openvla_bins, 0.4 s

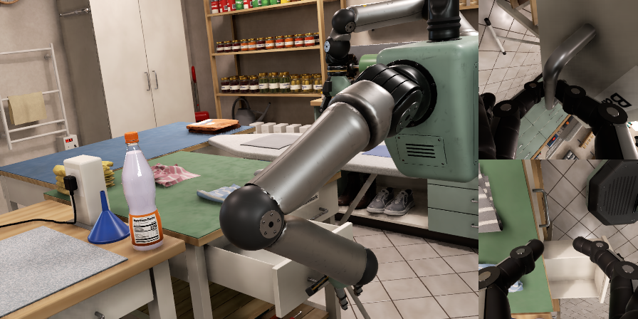R 301 -110 1584, 3 98 17, 73 10 -68, 30, tips 0 -24 145, 23 103 129, 0 23 147, -23 102 129. L 225 272 1259, 0 29 96, -55 -80 24, 0, tips 0 2 142, 23 -85 142, 0 -8 147, -23 -77 145. Base. Camera 1347, -10 -97 -24

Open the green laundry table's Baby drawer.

128 128 128 128 128 128 61 128 128 128 128 128 128 128 128 128 128 128 128 134 129 123 129 130 127 0 128 128 128 128 128 128 128 128 128 128 128 128 128 128 128
